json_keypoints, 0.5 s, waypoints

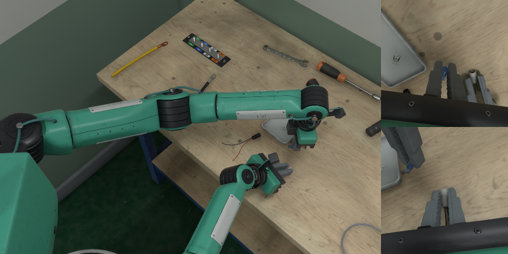R 743 308 18, 71 41 -57, 50 -87 0, 11. L 778 372 48, -11 0 -99, 2 -100 -1, 9. Camera 565 -329 1225, -7 55 -83, 100 0 -8
{"right": {"points": [657.3, 258.0, 85.9, 735.1, 321.1, 18.0, 750.9, 294.0, 18.0]}, "left": {"points": [790.5, 371.4, 167.2, 778.0, 357.6, 47.8, 777.5, 386.2, 47.9]}}

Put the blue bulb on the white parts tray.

{"right": {"points": [657.4, 258.1, 85.8, 737.9, 316.5, 17.9, 748.1, 298.8, 17.9]}, "left": {"points": [776.7, 407.6, 167.2, 760.5, 406.2, 47.9, 771.3, 423.5, 47.9]}}
